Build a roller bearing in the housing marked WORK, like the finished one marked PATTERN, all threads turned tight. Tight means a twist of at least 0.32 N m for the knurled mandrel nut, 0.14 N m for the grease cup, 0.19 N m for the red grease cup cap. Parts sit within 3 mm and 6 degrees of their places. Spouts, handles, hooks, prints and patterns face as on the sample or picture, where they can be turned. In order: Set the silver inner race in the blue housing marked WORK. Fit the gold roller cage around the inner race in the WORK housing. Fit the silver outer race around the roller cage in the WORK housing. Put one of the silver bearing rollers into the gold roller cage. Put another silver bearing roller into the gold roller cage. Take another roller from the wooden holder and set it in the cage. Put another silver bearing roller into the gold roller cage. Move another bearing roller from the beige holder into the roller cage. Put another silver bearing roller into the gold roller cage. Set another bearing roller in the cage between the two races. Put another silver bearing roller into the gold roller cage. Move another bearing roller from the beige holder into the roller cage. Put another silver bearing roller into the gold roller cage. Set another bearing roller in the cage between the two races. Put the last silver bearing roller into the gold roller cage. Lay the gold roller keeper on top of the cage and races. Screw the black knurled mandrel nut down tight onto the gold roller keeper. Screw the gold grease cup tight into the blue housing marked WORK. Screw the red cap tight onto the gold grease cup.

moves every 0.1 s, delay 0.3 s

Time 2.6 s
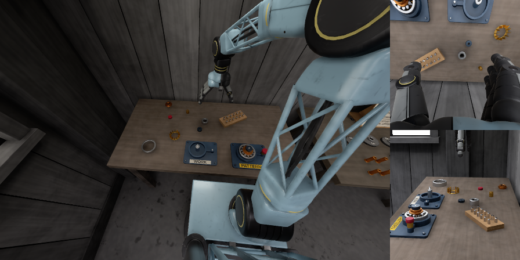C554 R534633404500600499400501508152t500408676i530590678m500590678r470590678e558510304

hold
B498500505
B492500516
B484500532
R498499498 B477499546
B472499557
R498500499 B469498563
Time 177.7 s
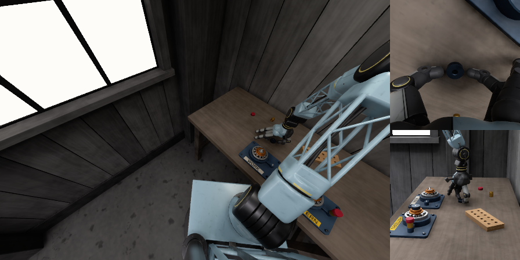C554 R646709377499600499407500537047t500464658i530625657m500534660r470625657e620540324

Rt500503498i500493506m500492496r500496503
Rt500506497m500487494r500492506
Ri500492506r500492506
R500498500t500508497i500492506m500487495r500492506
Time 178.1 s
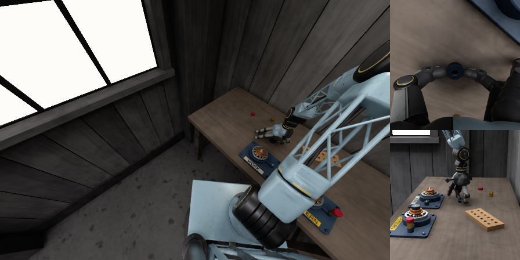C554 R646709377499600499407500537035t500469658i530624657m500528660r470624657e620540325

R500491500t500509497i500492506r500492506
R500483499500498499500i500492505r500492505
R499473499500492499500i500492505r500492505
R497464498500484500500i500492505r500492505
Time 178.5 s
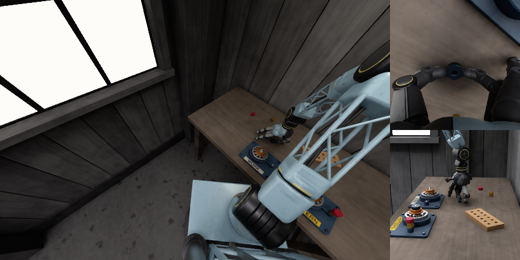C554 R646709377499600499407500537032t500470658i530615664m500525659r470616664e620540324

R493456494500470500500i500492505r500492505e490475468
R488452490500458500500i500492505r500492505
R479456484500454500500i500492504r500491504
R472464478499453500500
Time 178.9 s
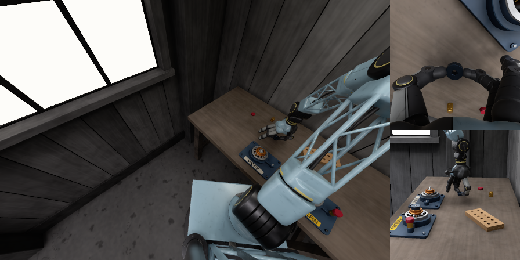C554 R646696376500600499402500519032t500470658i530605671m500526659r470606671e617533318

R465476473499453500500
R459487469499452501500t500509496i500497501r500498501
R456496466499452501500
R457501466499452501500
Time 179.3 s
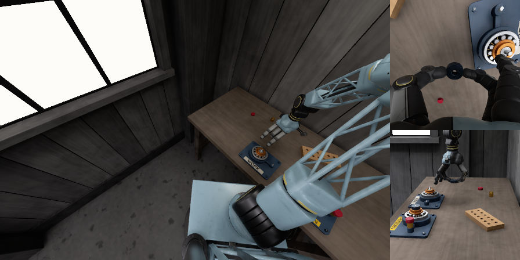C554 R636679369501600500412501452032t500470658i530597675m500526659r470596675e611522301

R460509470499456501500e503497479
R467517474499463501500e521506484
R480521484500477501500e529512494
R491520493500490501500e528514503
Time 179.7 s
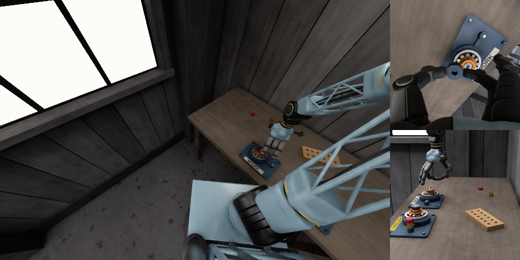C554 R618677355501600500466500406032t500470658i530595676m500526659r470595676e604515288

R497513498
R499505500500500501500
hold
hold
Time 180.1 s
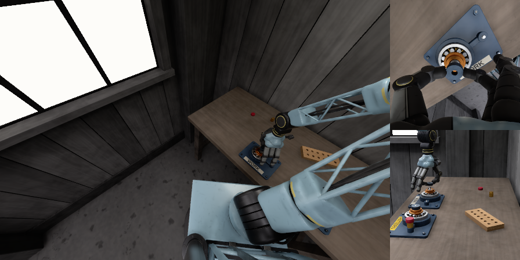C554 R610686348500600500495500400032t500470658i530594676m500526659r470594676e613519285

R501502500
R500505500e509506501
R500506500e512508501
R500506500e511507501
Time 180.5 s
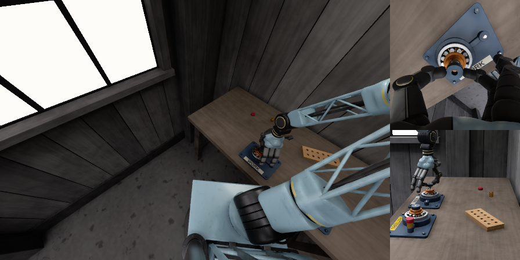C554 R610686349500600500495500400032t500470658i530594676m500526659r470594676e615520286

R500505500
R500504500500502500500
R500502500500511500500
R499500500500522500500
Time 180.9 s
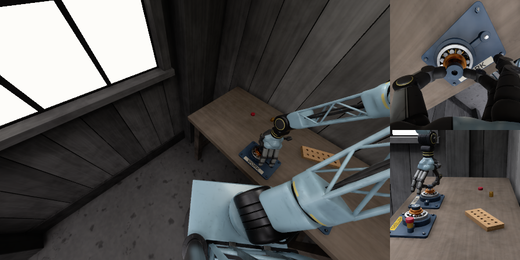C554 R610689349500600500495500400032t500470658i530594676m500526659r470594676e619522286

R499500500500536500500
R499500500500547500500
R499500500500551500500
R500500500499552500500
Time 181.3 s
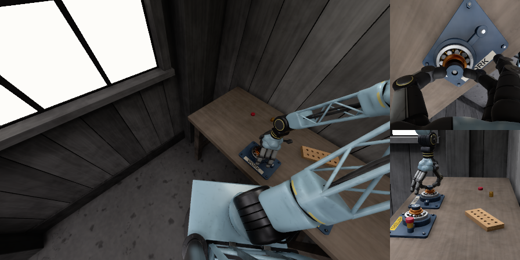C554 R610690349500600500478500402032t500471657i530594676m500526660r470594676e618522289

R500499500499553500500
R499500500500552500500
R499500500500552499500
R500499500500554500500
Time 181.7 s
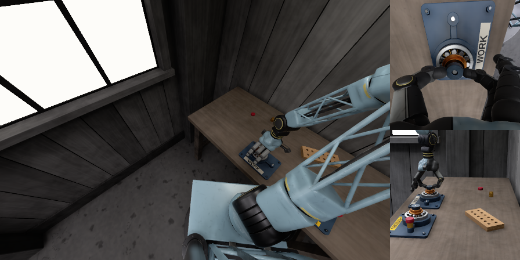C554 R610690349499600499413499451032t500471657i530594676m500526660r470594676e609519294

R500499500500555500500
R499500499500555500500
R499500500499555500500
R500499500500555500500
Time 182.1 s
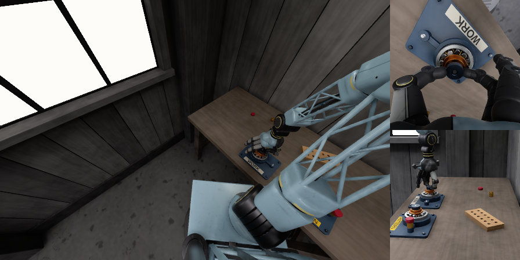C554 R610690348499600500404500529032t500471657i530594676m500526660r470594676e600516299

R499500500500554500500
R499500499500554500500
R499499500500555500500
R499499500500555500500
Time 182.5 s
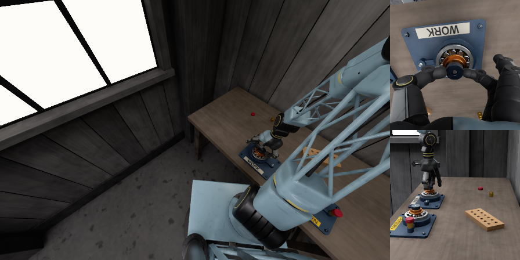C554 R610690349500600499457500590032t500471657i530594676m500526660r470594676e593515303

R499500499499555500500
R499500499499555500500
R499499500500554499500
R499499500500554499500
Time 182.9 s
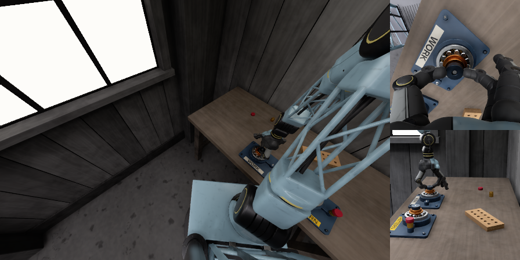C554 R610690348499600499537501593032t500471657i530594676m500526660r470594676e586515308

R499500500500555500500
R499500500500555500500
R499499500500554500500
R499500500500554500500
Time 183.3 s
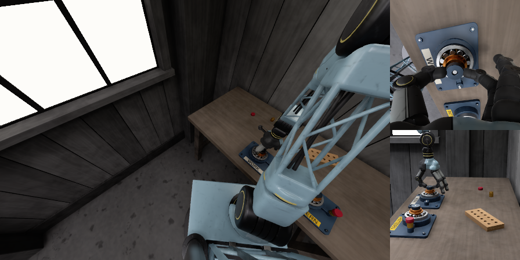C554 R610690348500600499594500535032t500471657i530594676m500526660r470594676e578515312

R499500500499555500500
R499500500499554500500
R499500500500553499500
R499499500500552499500
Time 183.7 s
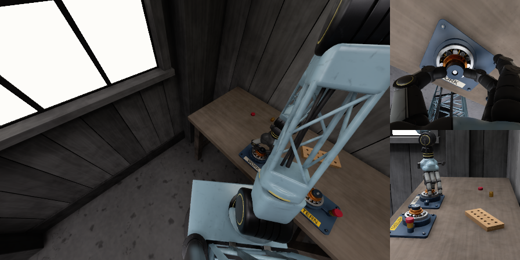C554 R610690348499600500594500465032t500471657i530594676m500527660r470594676e571516317

R499500500500552500500
R500500500500552500500
R500499500500552500500
R499500500499552500500
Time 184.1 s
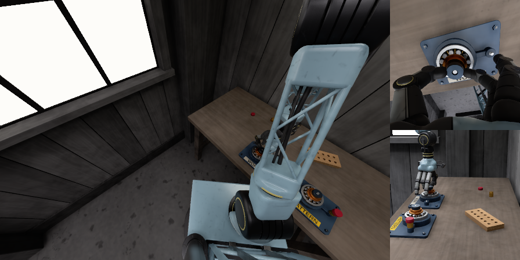C554 R610690348500600499530499405032t500471657i530594676m500527660r470594676e562518322

R499500500499551500500
R499500500500548500500
R500500499500540499500e478512513
R500499499500529500500
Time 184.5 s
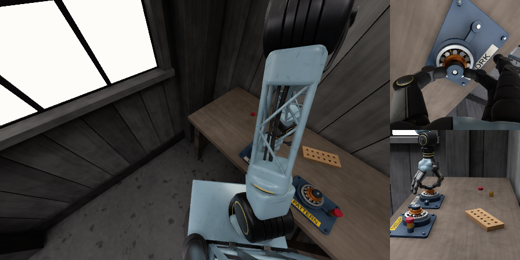C554 R610690348500600499454499411032t500471657i530594676m500527660r470594676e553522328

R499499500500515500500
hold
hold
R499500500500500500500t500506497m500490496
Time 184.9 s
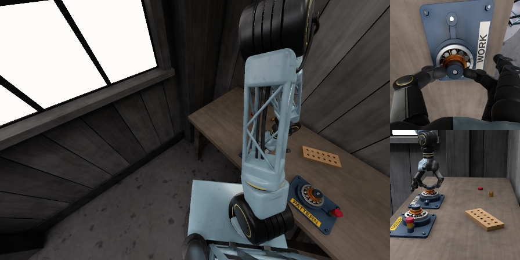C554 R610690348500600499415499448032t500471658i530594676m500526660r470594676e544526334

Rt500502499m500496499
Rt500499500m500500501
Rm500501500
R500500499
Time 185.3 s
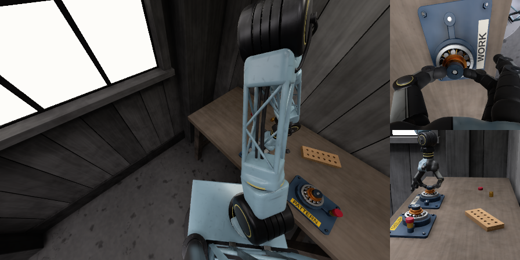C554 R610690348500600500414500449032t500471657i530594676m500526660r470594676e543527334

Rt500499499m500501499
Rt500497500m500503500
R500500500t500493500i500510495m500508499r500510495
Rt500493501i500517491m500507500r500519489
Rt500496501i500517491r500520488
R500500500500498500500i500516489m500501501r500519487
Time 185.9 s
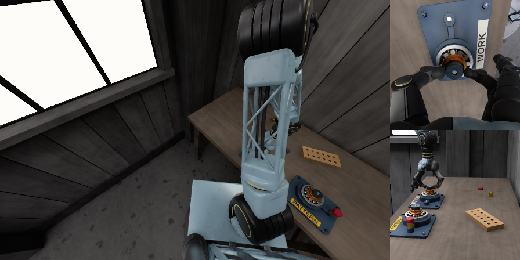C554 R610690348500600499414499449037t500468657i530594676m500529660r470594676e544527334

R500500500500489500500i500514489r500513491
R500500500500477500500t500501500i500511491r500508494
R500500500500465500500i500507494r500504497
R500500500500456500500r500501499
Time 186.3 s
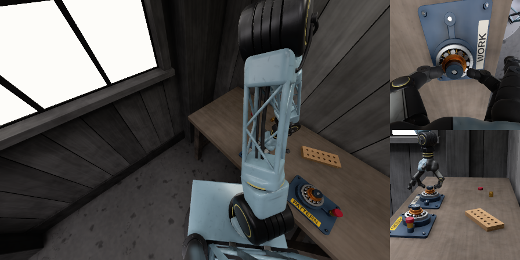C554 R610690348500600499416499446050t500462658i530615665m500535660r470618662e544527334

R500500500500451500500i500502499r500503497
R500499500500449500500r500502498
R500499500500449500500r500503497
R500500500500449500500
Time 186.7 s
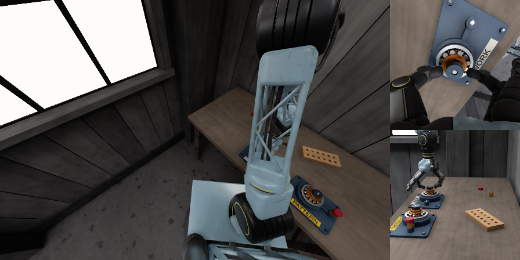C554 R610690348500600499458499409049t500463658i530624657m500535661r470623659e550523330

R500500500500448500500
R500500500500447500500
R500500500500447500500
R500500500500447501500
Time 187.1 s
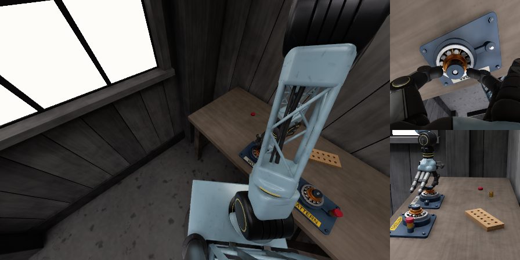C554 R610690348500600499533499406049t500463658i530625657m500535661r470622659e559519324

R500500500500447501500
R501500500500446500500
R500499499500446500500
R500500499500446500500
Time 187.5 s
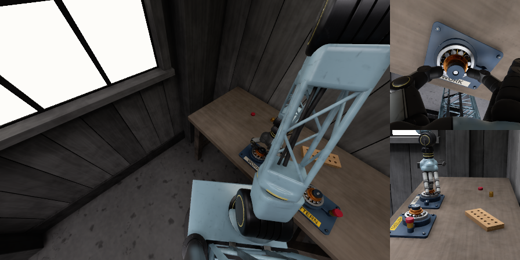C554 R610690348500600499591500459049t500463658i530625657m500535661r470622659e568517319

R500500500500445501500
R500500500500444501500
R500500500500444500500
R500500500500444500500
